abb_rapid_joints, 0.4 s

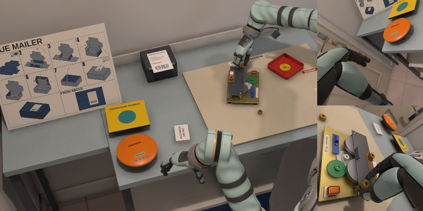R joints 18 67 -18 61 134 -86 -63, 408 -515 66, 0 0 -100, 46 89 0, 12, tips 13 22 105, 13 56 105, 6 37 61. L joints 19 -5 -19 131 43 -146 74, 391 102 194, 0 0 -100, -100 0 0, 81, tips 13 10 103, 18 -89 104, 3 -89 105. Torso joints 330. Base. Camera 83 775 1222, 33 -62 -71, -92 -40 -8
T_ROB_R: MoveAbsJ [17.6,66.5,-17.9,61.4,134.5,-85.9,-63.0], vmax, fine, tool0;
T_ROB_R: g_MoveTo 12.0;
T_ROB_R: Set_thumb [12.5,21.9,104.8];
T_ROB_R: Set_index [13.0,56.3,105.3];
T_ROB_R: Set_middle [5.6,36.8,60.9];
T_ROB_L: MoveAbsJ [18.5,-5.0,-19.2,130.9,43.1,-145.7,73.7], vmax, fine, tool0;
T_ROB_L: g_MoveTo 80.6;
T_ROB_L: Set_thumb [12.8,10.3,103.3];
T_ROB_L: Set_index [17.8,-89.0,104.3];
T_ROB_L: Set_middle [3.4,-89.5,105.3];
Set_torso [330.4];
Set_base [0.0,0.0,0.0];

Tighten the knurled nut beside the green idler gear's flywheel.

T_ROB_R: MoveAbsJ [29.7,61.9,-22.7,47.0,139.3,-109.1,-74.5], vmax, fine, tool0;
T_ROB_R: g_MoveTo 12.2;
T_ROB_R: Set_thumb [11.8,21.6,104.8];
T_ROB_R: Set_index [13.0,55.9,105.3];
T_ROB_R: Set_middle [5.6,36.8,62.2];
T_ROB_L: MoveAbsJ [18.4,-5.2,-19.3,131.1,43.1,-145.9,73.8], vmax, fine, tool0;
